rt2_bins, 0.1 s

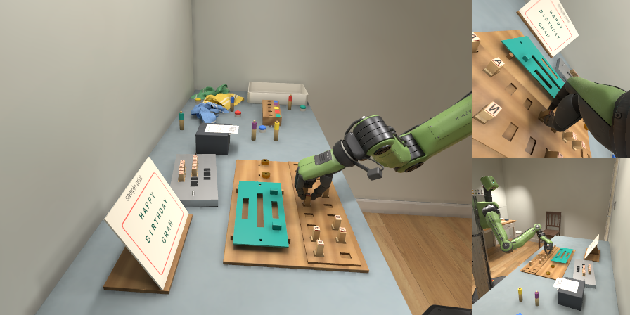R 484 -449 42, -17 -26 -95, 75 -66 4, 1, tips 15 34 124, 16 57 125, 6 44 71, -10 40 62. Base. Camera 1077 6 482, -56 -71 -42, -79 61 3

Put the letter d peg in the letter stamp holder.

0 129 128 138 126 129 129 254 128 128 128 128 128 128 128 128 128 128 128 127 128 128 128
